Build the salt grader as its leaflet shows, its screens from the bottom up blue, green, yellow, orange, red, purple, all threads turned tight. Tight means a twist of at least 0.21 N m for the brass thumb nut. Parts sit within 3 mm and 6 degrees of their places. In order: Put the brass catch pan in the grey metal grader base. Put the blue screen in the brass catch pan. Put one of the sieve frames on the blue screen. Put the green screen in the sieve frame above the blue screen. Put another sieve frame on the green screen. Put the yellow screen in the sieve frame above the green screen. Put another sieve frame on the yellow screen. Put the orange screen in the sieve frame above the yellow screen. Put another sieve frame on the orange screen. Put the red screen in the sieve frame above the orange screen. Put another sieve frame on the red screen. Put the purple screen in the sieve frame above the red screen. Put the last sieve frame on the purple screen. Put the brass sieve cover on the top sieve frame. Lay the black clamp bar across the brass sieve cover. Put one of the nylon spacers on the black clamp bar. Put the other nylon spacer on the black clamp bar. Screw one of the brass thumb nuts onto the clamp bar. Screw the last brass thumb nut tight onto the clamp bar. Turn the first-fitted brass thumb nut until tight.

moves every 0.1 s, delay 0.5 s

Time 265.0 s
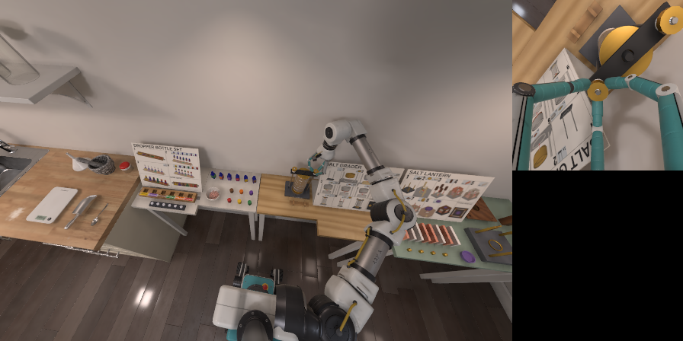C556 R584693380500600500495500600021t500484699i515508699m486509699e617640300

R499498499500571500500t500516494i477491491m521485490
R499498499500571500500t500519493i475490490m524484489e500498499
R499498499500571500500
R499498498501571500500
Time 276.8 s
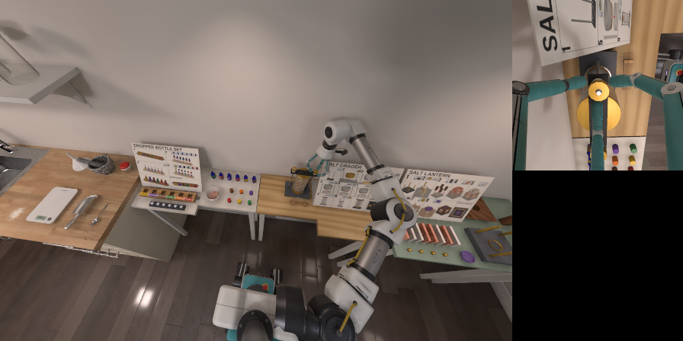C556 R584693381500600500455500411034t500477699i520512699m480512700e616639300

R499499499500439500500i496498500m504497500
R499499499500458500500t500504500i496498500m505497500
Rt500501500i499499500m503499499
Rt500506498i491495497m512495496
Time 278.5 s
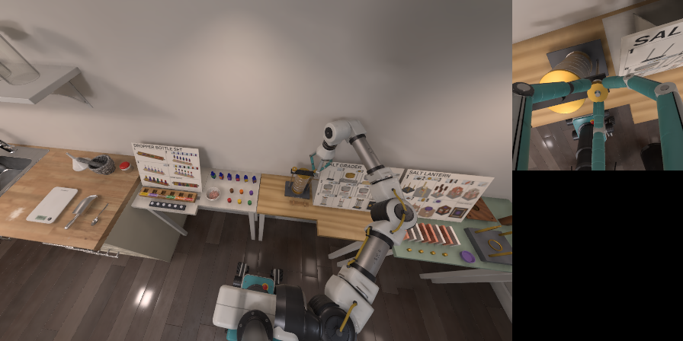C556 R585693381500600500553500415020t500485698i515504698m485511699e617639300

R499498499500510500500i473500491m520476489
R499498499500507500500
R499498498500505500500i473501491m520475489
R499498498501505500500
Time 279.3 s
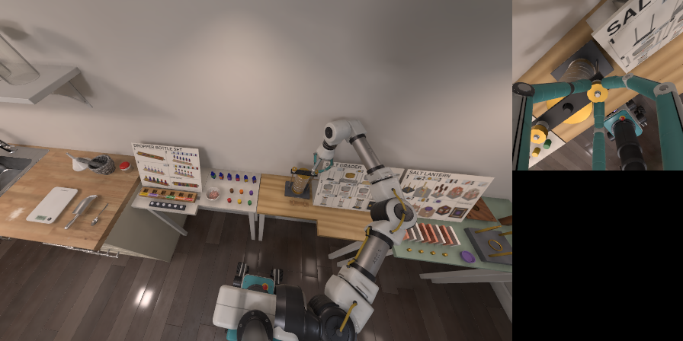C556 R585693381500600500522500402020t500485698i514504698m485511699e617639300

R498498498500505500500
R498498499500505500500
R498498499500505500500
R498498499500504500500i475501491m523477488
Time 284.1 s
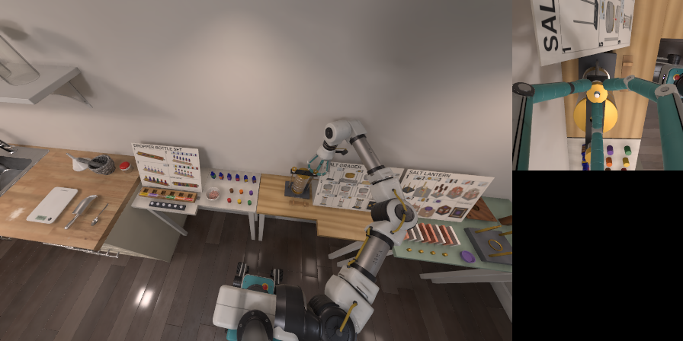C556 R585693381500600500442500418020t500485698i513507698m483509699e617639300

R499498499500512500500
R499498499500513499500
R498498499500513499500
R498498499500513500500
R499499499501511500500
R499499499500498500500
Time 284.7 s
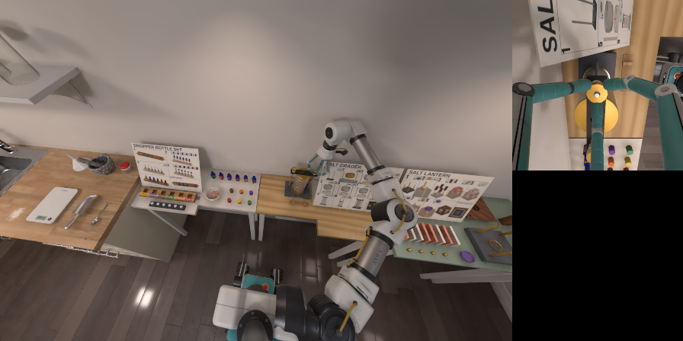C556 R585693380500600499436500423020t500485698i513507698m483509699e617639300

hold
hold
hold
hold
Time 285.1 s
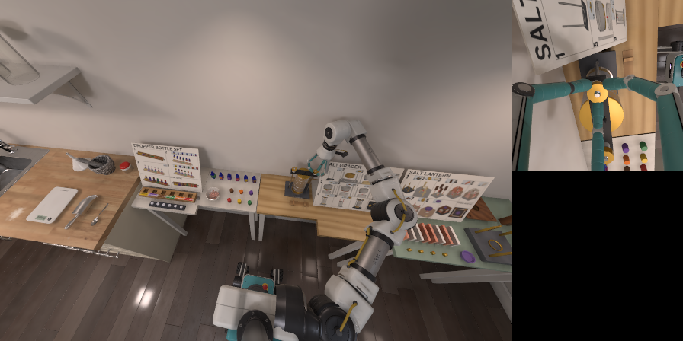C556 R585693380500600499427500432020t500485698i514506698m484510699e617639299

Rt499516494i475502492m527470483
Rt499518494i473501491m529468482
Ri472502490m526469483
hold
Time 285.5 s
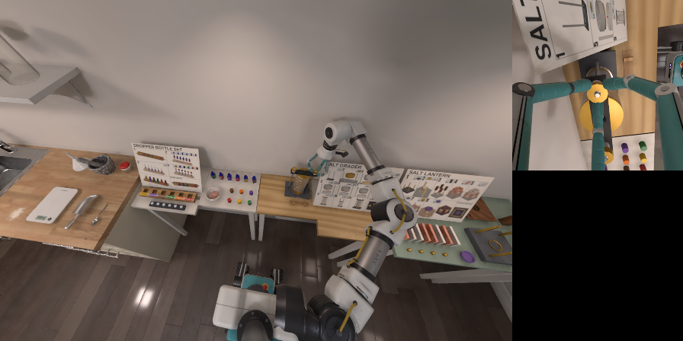C556 R585693380500600499429500429020t500485698i513506698m483510699e617639300

hold
hold
Ri472503490
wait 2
R499498499500499500500t500509497i488499496m515486493
R499497499500497500500t500499500i500500501m500500501
R499497499500496499500i501501500m499500500
R498495498500496499500i500501500
R498485498500496500500t500499500i500501499m500499499
R497473499500495500500t500499500i501501500m499499500
R492466499500482500500t500495500i505504500m496501499
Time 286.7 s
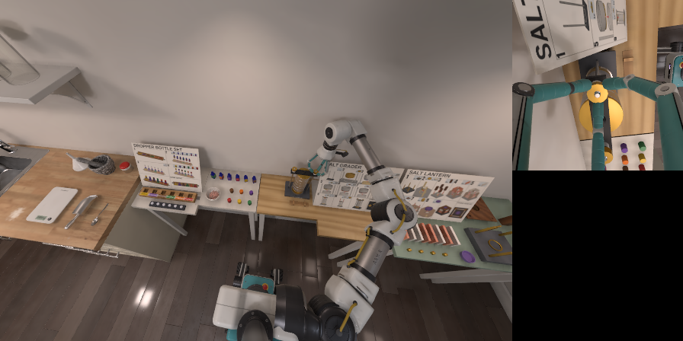C556 R585693380500600499431499428021t500484698i514506698m483511699e617639300

R486468498500467500500t500494501i506504501m497501500
R483476498500455500500t500495501i505504501m498501500
R482483499500450500500t500497501
R481489499500448500500e492489503
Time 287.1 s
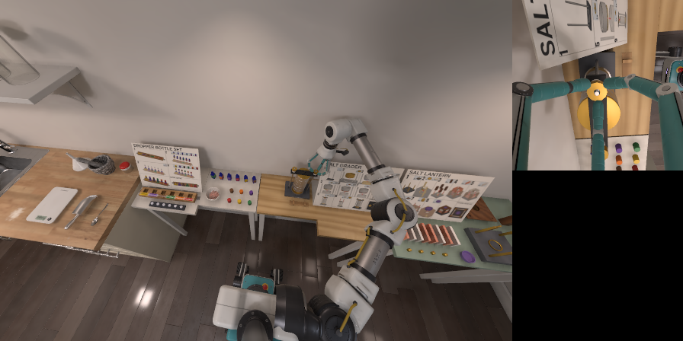C556 R585689380500600499435500424024t500483698i515507698m481511699e616637300

R480492499500447500500e492489503
R480494499500447500500t500499500e493493503
R481496500500447500500
R481497501500447500500
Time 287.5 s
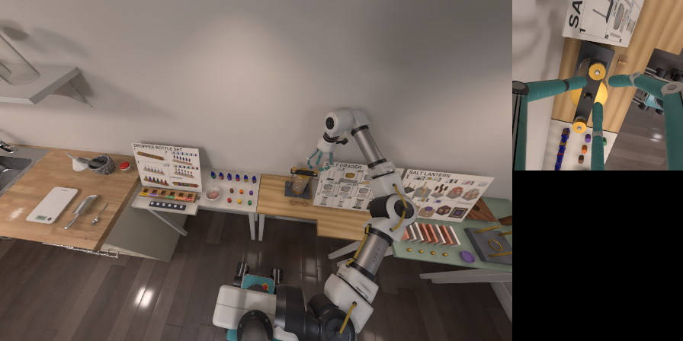C556 R580679380500600499479499402036t500476699i521512699m478512699e612633302

R481499501500447500500
R481499502500447500500
R482500502500447500500
R481501503500447500500
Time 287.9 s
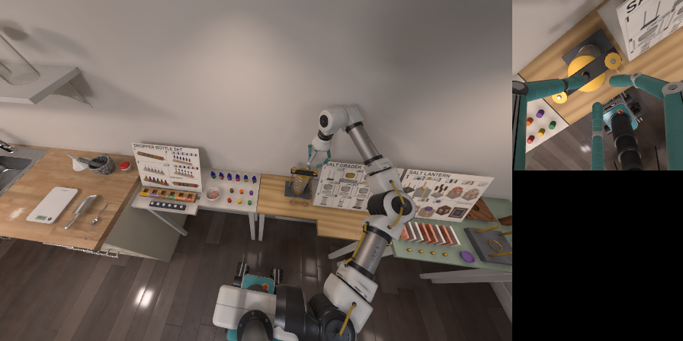C556 R573677381501600500552499415037t500475699i521512699m478512699e609630303

R482502504500447500500
R482504505500447500500
R482507505500447500500
R482511505500448500500
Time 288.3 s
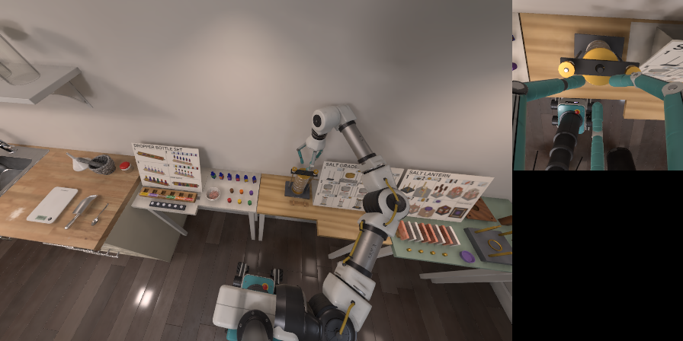C556 R567678381501600500591499458037t500475699i521512699m478512699e606630306

R483516505500451500500
R487521503500463500500
R491524502500476500500
R495517500
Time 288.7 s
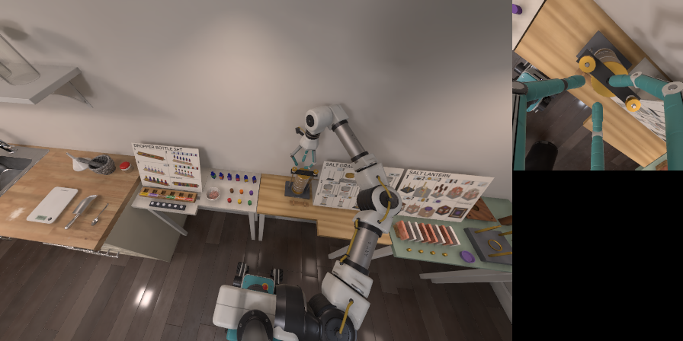C556 R561679383501600500597499524037t500475699i521512699m478512699e602632309

R498508499500496500500
hold
hold
R499503499
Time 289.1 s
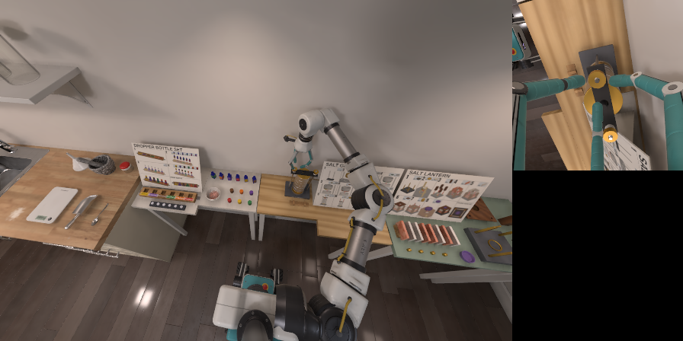C556 R556688385500600500572500569037t500475699i521512699m478512699e601636311

R499507499
R499509498
R499508498
hold
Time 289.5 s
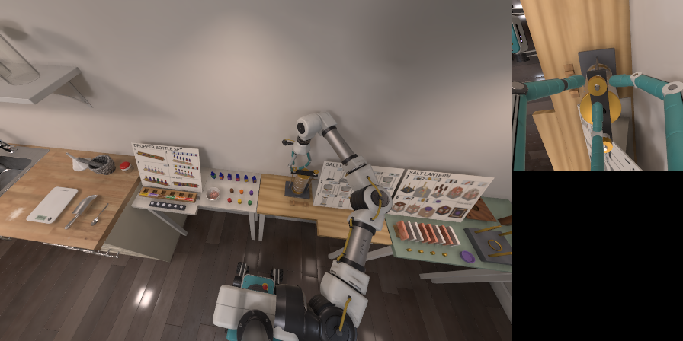C556 R556689385500600500571500570037t500475699i521512699m478512699e601637311

hold
hold
Rt500505500i497498500m504498500
Rt500509500
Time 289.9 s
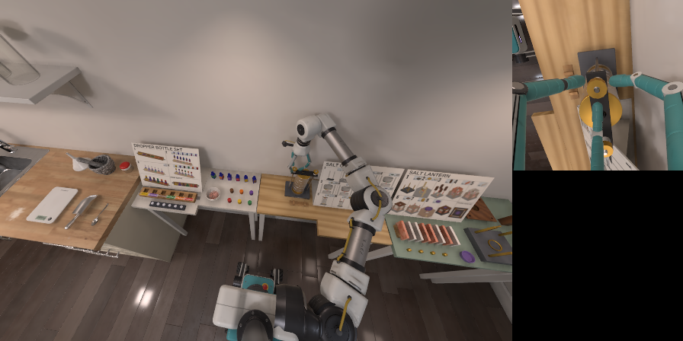C556 R556692385500600500571500570037t500475699i521512699m478512699e602638311

Rt500504500i497498500m504498500
Rt500504500i497498500m504498500
Rt500499500i497499500m504498500
Ri497499500
Rt500506498i495497498m506497498
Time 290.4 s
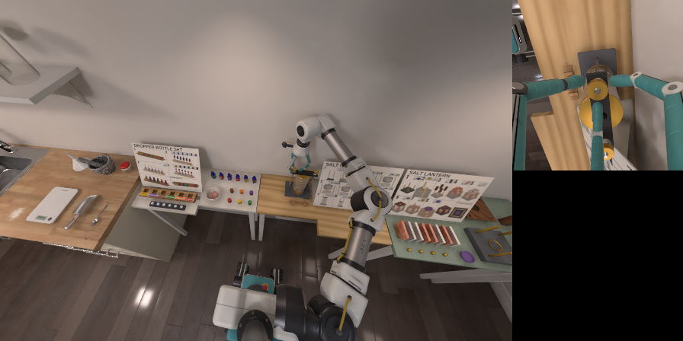C556 R556693385500600500571500570032t500478699i520511699m480511699e602639311

Rt500511497i488494496m512493496
Rt500511497i488494496m512493495
Rt500512496i486492495m515492494
Rt500513496i483490494m517490493
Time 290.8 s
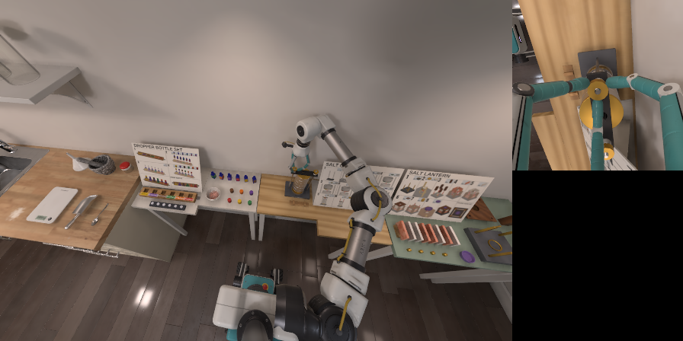C556 R556693385500600500571500570022t500482699i515509699m485508699e602639311

Ri483490493
Rt500514496i482490493m518490493
Rt500514495
R499499500500506500500t500515495i481490492m519490492
R499499500500517500500i481489492m520490492
R499498500500527500500t500516494i479489491m521489491
R498498500500532500500t500518493i476488490m523487490
R498498500500533500500t500519493i474489490m522486490
R499498500501534500500
R499498500501534500500
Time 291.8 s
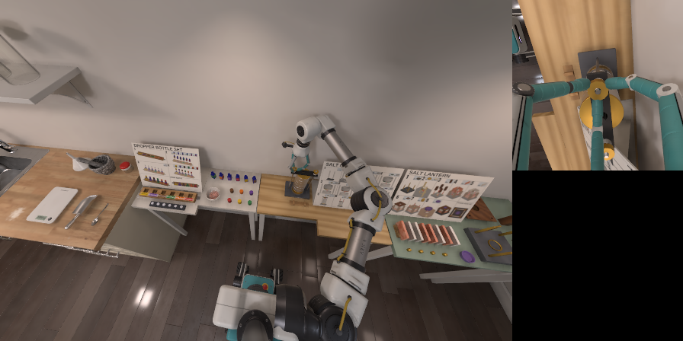C556 R556693385500600500574500567021t500483699i515508698m486508699e602639311

R499498500501534500500e500497500
R499498500500534500500
R499498500500534500500
R499498500500534500500
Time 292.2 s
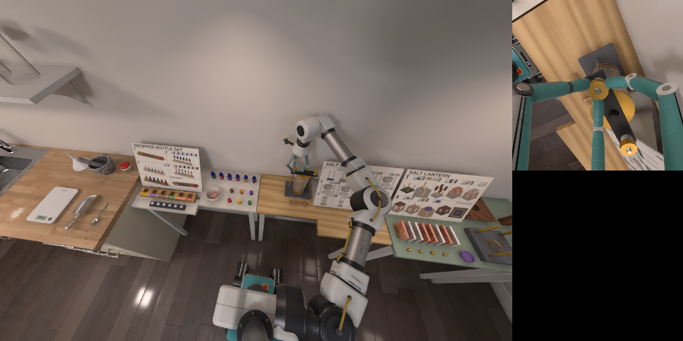C556 R556693385500600500596500529021t500483698i516508698m487509698e602639311

R500498500501533500500
R500498500501529500500t500518494i473490489m522485490
R500498500500522500500
R500498500500516500500
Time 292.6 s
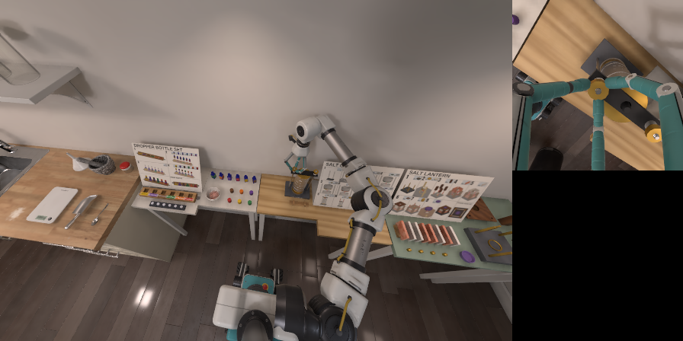C556 R556693385500600500599500488021t500483698i516508699m487509698e602638311

R500498500500513500500
R500498500501512499500
R500498500500512499500
R500498500500512500500
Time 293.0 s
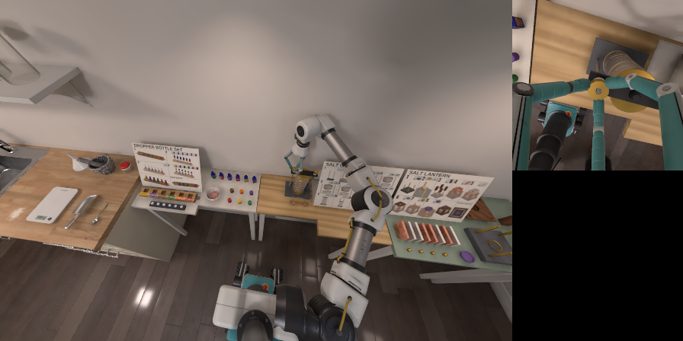C556 R556693385500600500590500456021t500483698i516508698m487509698e602638311

R500498500500512500500
R500498499501512500500i473491489m521484490
R500498499501512500500
R500498500500512500500
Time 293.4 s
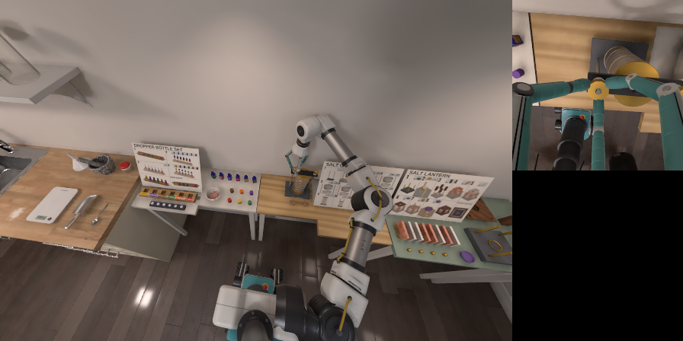C556 R556693385500600500581500441021t500483698i516508698m487509698e602637311

R499499499500497500500
hold
hold
hold
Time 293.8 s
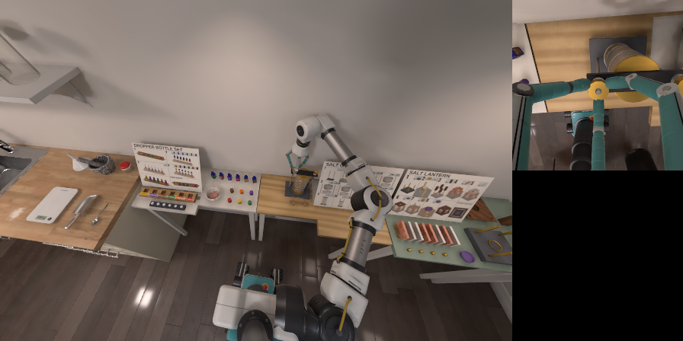C556 R556693385500600500572500430021t500483698i516508698m487509698e602638310

hold
R499498499500499500500t500511497i483494495m514491495
R499497499500497500500t500502499i497499499m502498499
R499497499500495500500t500499500i501500500m499500500
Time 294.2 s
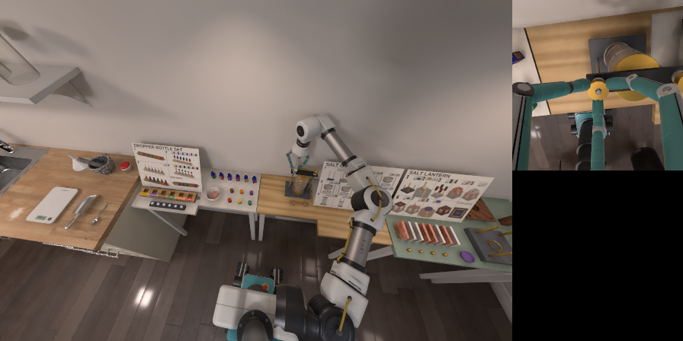C556 R556693385500600500574500432020t500484698i515509698m486508698e602638310

R498497498500495500500t500499500i501501500m499500500
Rt500499500i501501500m499501500
Rt500498500i502501500m499501500
R499498499
hold
